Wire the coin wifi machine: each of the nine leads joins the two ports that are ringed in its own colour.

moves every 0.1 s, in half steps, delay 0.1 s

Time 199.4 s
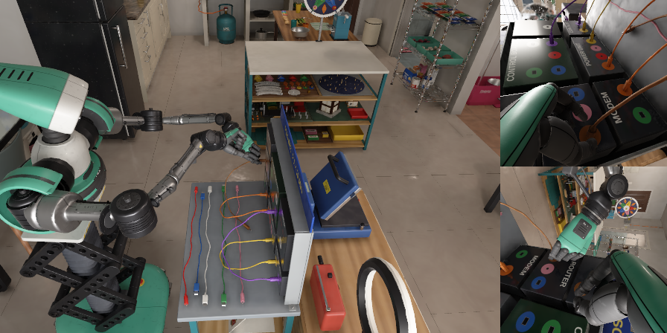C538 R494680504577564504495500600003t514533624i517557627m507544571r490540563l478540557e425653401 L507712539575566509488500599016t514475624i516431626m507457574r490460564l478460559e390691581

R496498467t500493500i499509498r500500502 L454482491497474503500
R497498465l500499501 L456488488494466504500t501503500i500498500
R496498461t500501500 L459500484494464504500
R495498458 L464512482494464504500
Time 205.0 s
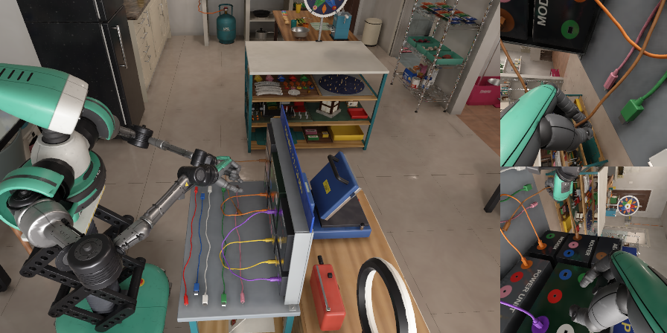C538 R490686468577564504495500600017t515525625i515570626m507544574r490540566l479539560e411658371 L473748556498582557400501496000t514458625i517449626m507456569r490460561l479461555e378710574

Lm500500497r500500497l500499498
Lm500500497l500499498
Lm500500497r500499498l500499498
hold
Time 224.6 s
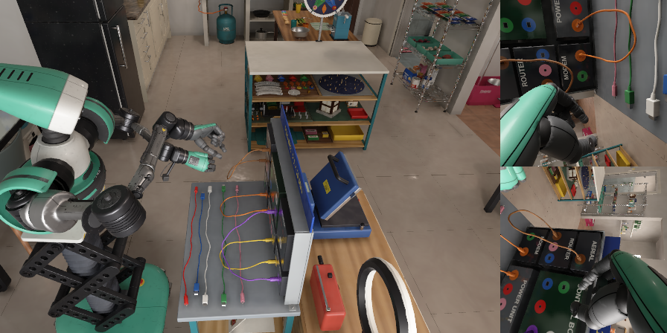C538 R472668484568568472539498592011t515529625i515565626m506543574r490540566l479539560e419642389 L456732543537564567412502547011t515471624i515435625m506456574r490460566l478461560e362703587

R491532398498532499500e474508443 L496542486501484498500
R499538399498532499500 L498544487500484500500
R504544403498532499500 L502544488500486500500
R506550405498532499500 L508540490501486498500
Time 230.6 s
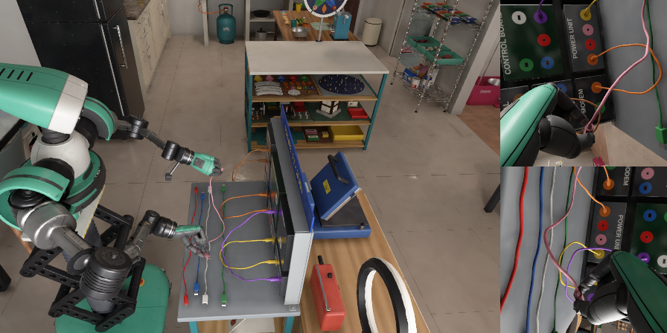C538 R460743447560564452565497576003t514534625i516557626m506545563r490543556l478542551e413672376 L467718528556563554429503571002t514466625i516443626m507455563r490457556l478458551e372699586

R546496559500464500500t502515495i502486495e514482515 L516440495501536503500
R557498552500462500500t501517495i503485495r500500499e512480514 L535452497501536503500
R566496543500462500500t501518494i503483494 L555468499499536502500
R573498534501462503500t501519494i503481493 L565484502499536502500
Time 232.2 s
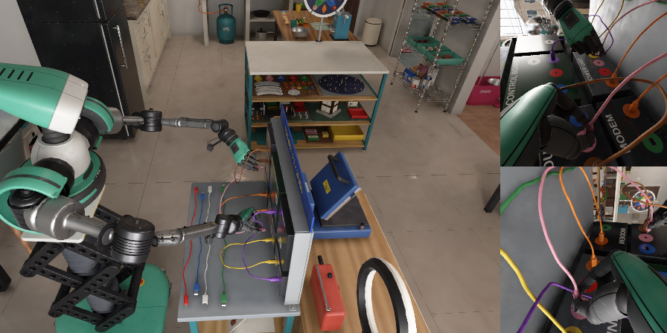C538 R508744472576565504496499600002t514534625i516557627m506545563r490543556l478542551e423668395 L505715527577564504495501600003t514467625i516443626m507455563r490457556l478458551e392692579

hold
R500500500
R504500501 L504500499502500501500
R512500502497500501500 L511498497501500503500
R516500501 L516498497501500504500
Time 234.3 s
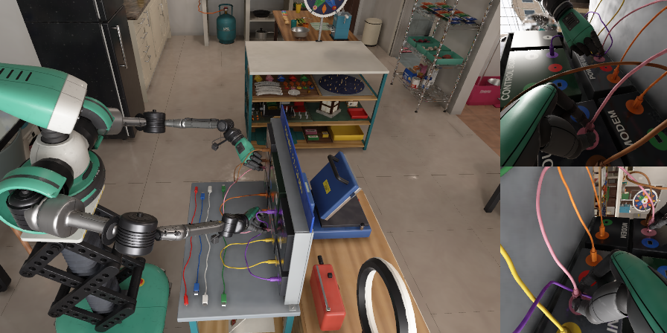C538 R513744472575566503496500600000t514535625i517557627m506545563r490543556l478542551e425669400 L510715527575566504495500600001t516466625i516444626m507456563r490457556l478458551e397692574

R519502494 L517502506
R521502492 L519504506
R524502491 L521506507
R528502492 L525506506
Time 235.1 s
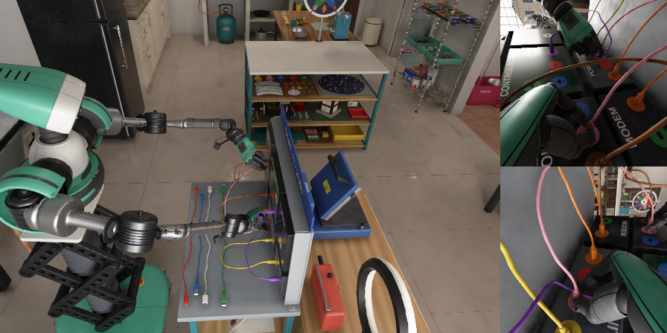C538 R515744472575566504495500600000t515536625i516558627m506545563r490543556l478542551e425670403 L512715527575566503495500600001t516465624i516443626m507455562r490457556l478458551e399692572

R528504490499502497500
hold
hold
R512504495500502500500 L511504504
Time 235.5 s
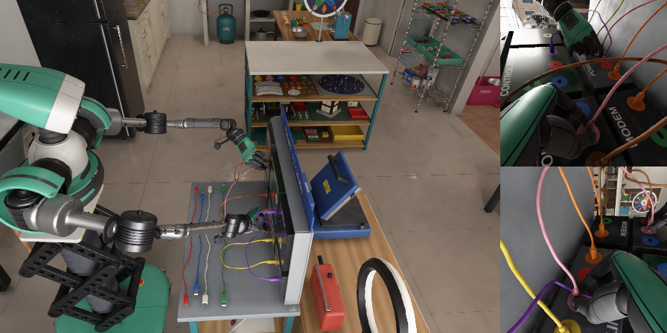C538 R515744472575566504494500600000t516536625i516558627m506545563r490543556l478542551e425670403 L513715527575566504495500600001t517465624i516443626m507455562r490457556l478458551e400692572

R501502498500500500500t503532485i506466482 L500500500500500500500t501476490i505525489
R500502500t502523491i504476489m500500502r500500502l500499501 L500500500t500492497i501509497
R500500500t501504497i501495496m500500504r500499504l501498505 L500498500t501500500i500499500
Rt500491500i499509499m500498508r500499506 Lt501501500
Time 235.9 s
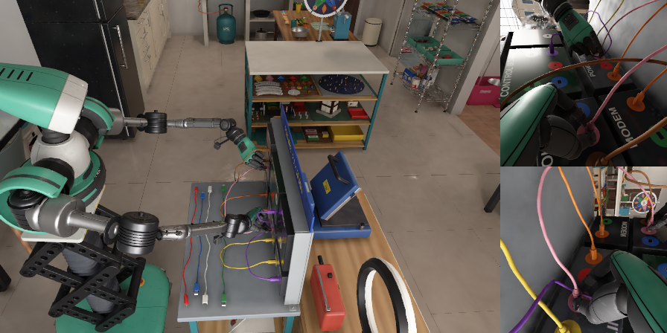C538 R515744472575566504494500600000t515536625i516558627m506545564r490542557l478541552e425669401 L512715527575566503496500600003t517466624i516443626m507455562r490457556l478458551e398692573

R498498499t500489500i499511499m500499508r500499504l501499506 L498496499t500501500i500498500
R485490499t500488500i499511499 L485490499t500501500i500498500
R470482496500502500500t500494500i499506500r500500502l500499502 L469480498500498500500t499504499i499494499m500500502r500501501l500501501
R451476495500506500500t500499500i499501500m500500502l500500502 L452470499501492498500t499508499i499490499r500500503
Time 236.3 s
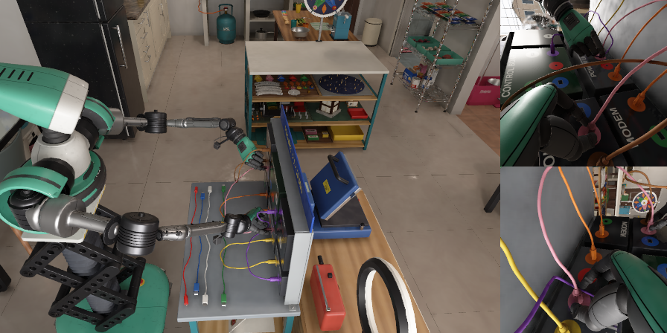C538 R513743472575566504494500600017t515525624i515569625m506543573r490541562l479539558e424666398 L510713527575566504495500600006t517468625i516440626m507455562r490457556l478458551e396691576

R435472492501514498500r500500502 L439466499501484498500t498506500i499492500m500501505r500500504l501502505e457482549
R420474487501524498500i500498500r500500502 L430466500500474500500m500502508r500501503l500501503
R413478482500530500500t500503500r500499502 L426470501500468500500t499498500i500502500m499501509r500502507l501502507
R412486480500534500500i501498500e484476465 L425478505498464499500t500491499i501509498r500502505l501501504
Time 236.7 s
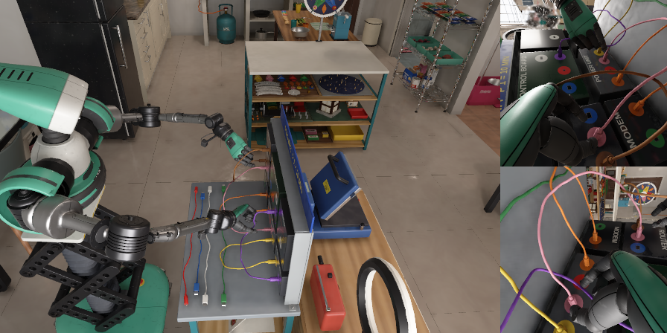C538 R499738469576565495507499600017t515525624i515569625m506543574r490541565l479539560e421660387 L497707527574565515481499598016t515475624i515431626m507457570r490458560l478460555e386687586

R414492480500534500500t501512497i502489497m500500498r500499499l500500498 L426492507498462499500t499497500i500503499r500501505l501500504
R419496478501534498500t500502500i500497500m500501500r500500501l501500500 L432504509498462499500t500492498i501509498m501500500r500500501l500499500
R424500475501536498500t501509498i501492498m500500499r500500499l500500499 L436512511499462497500t500503501i500498501m500500501r500500501l500500501
R427504472500536500500t500496502i499504502m500500501r500500501l500500501e496508492 L438518509501462498500
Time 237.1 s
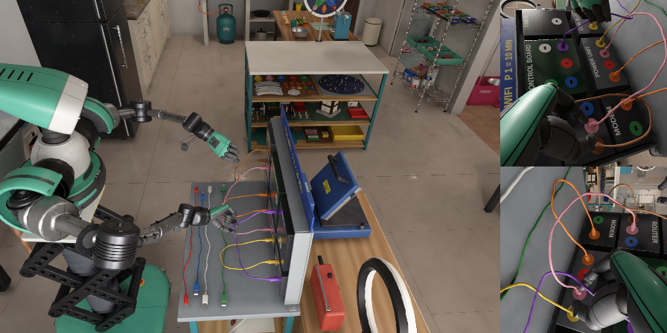C538 R481736463573565477532498595007t515532623i516564624m507544573r490540566l479539559e418660381 L482705530569565533455501590005t515467623i516439624m506456573r490460566l479461559e376687591

R430504469500536500500t500504499i500496499l500500499 L438522509500462500500i499495501
R436504464498534499500t499495501i499502501l500500501 L442524510498464499500
R440508457498534499500 L444528511501464498500
R445510448500536500500t500495501 L444530509501462498500
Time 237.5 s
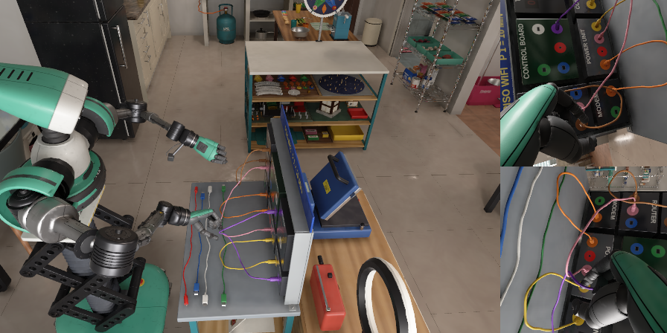C538 R468736455565564460555497584011t515532624i514572626m507543574r490540566l479539559e417662380 L469710533558564550433502575011t515472625i515435625m506456575r490460566l479461560e371689592

R450514440499536502500i502488499e493516489 L445534507501462498500
R461518433499534502500i503479498e490512484 L448538506500462500500
R472522426499534504500i505469497e486512479 L449542507500462500500
R476524419498534506500i506460496e481516475 L453546503501462498500
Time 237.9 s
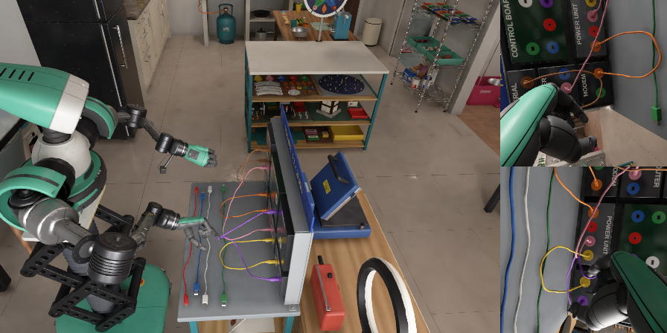C538 R462736442554564445575493566026t515528624i511595625m507543574r490540566l478539560e415665376 L457718536543564563416503553011t515472625i515435625m506456575r490460566l479461560e370697588

R474526414498534506500i507451494e480512472 L457548503501462498500
R463530408496534505500i509442492e478514472 L459554503501462498500
R451532406496536507500i510430492e475516469 L461558502501464498500
R438536406498536508500i510422498e473518472 L464564501502464501500
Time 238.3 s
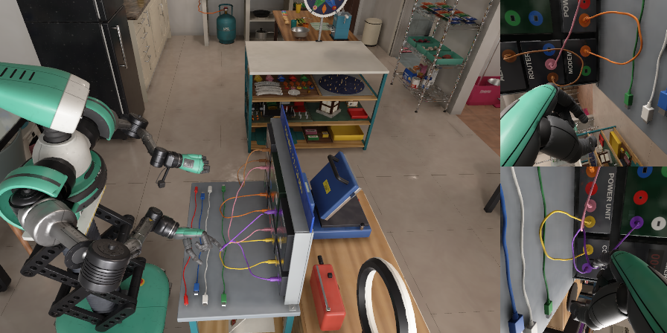C538 R460737427541563435588491547041t515528624i512623613m507543574r490540566l478539560e411666371 L448730538525565572404505528011t515472625i515435625m506456575r490460566l479461560e370706582

R430544412498536508500i508410506 L466566500502464501500
R435554422498532508500 L473564500501466498500
R443566435497526510500i494390531 L480560498501472498500
R454570449494520511500 L485550495501480498500
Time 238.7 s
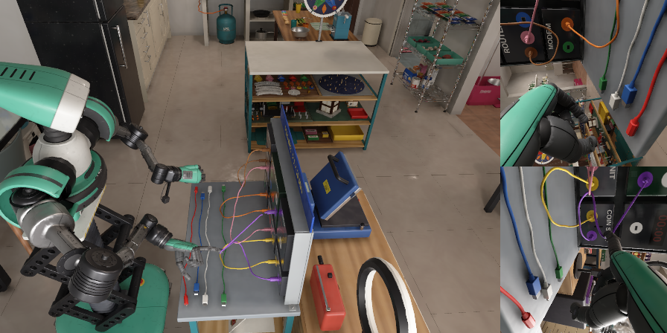C538 R452741416527565429596489527058t515528624i525659566m507543574r490540566l478539560e408670368 L442745540506565576400505503011t515472625i515435625m506456575r490460566l479461560e369714574

R458568455i497382552 L489538494503488499500
R494492492503498499500t500483500i501394561 L498476493502506501500 B500500500
Ri501396563 L497458489500510500500
Ri501394557
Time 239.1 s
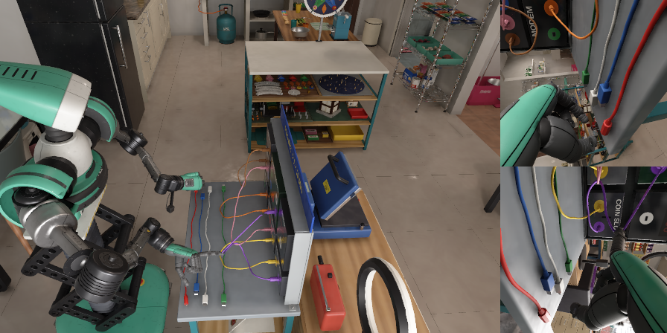C538 R454740418527565429596487525065t515520625i515656570m507543574r490540566l478539560e409671370 L442747540503565576400505500011t515472625i515435625m506456575r490460566l479461560e369715574

Ri502397547
L499498497
R480522477
R480520477
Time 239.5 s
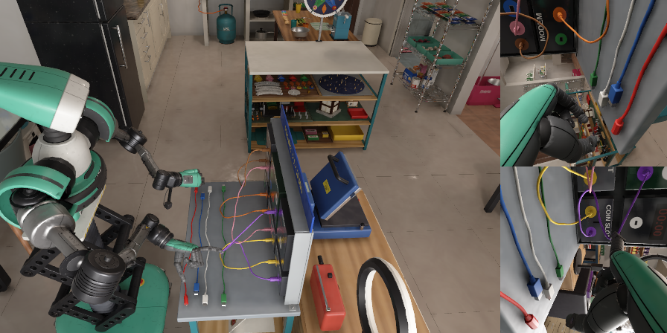C538 R454740418528565429596487526073t515512624i514655573m507543574r490540566l478539560e409671370 L441747539503565576400505500011t515472625i515435625m506456575r490460566l479461560e369715574

R482518477
hold
R484520478
R486520479i504399545
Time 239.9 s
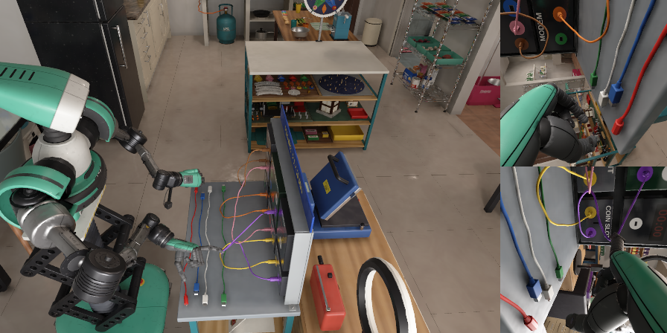C538 R454740418528565429596487526073t515511624i514654574m507543574r490540566l478539560e409671370 L441747539503565576400505500011t515472625i515435625m506456575r490460566l479461560e369715574

R485518480
hold
R485516480
R487516481t500499500
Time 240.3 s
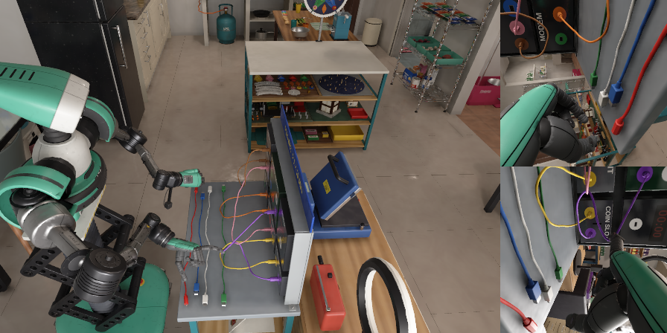C538 R454740419528565429596487526072t515511624i516653576m507543574r490540566l478539560e409671370 L441747539503565576400505500011t515472625i515435625m506456575r490460566l479461560e369715574

R499506489497494501500t500493500i501404545
R515494501496480501500t500488500i501410546e497482495
R526482511494472500500t500484500i500421545e498472493
R533478515494470498500t500489500i501429537e496474492
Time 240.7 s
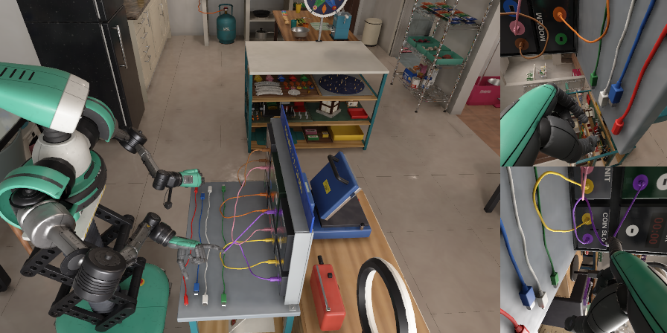C538 R458737421536563431592486536074t515503625i514640597m507543574r490540566l478539560e410667370 L441747539504565576400505500011t515472625i515435625m506456575r490460566l479461560e369715574

R536476518494470498500i501439526e491482489
R538476519494470498500i502447516e485492482
R527484507494470498500e473498472
R512494495494468498500i503470503e461502460
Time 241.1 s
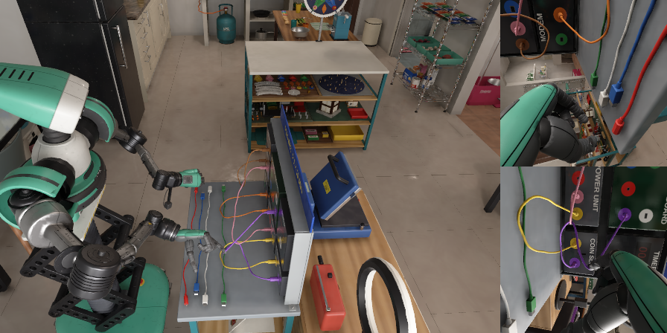C538 R468730427554558439581485557061t515494624i513597626m507543574r490540566l478539560e407664367 L441746539504565576400505500011t515472625i515435625m506456575r490460566l479461560e369715574

R504498489495466496500
R502500488495466496500i502482501
R504500489493468496500i502486501
R506498489493466496500i501489501
